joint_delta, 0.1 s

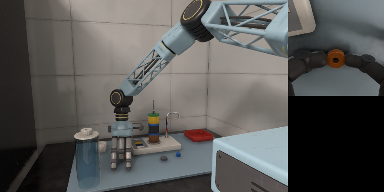R joints 5 67 34 81 -36 50 -124, 774 216 16, -13 4 -99, -94 30 14, 25, tips 0 -25 157, 30 99 175, 0 22 160, -30 95 176. Torso joints 604. Camera -33 414 415, 93 -35 -13, -36 -93 -1

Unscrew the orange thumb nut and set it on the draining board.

R500500499500501499504501t500499500i500500500m500501500r500500500
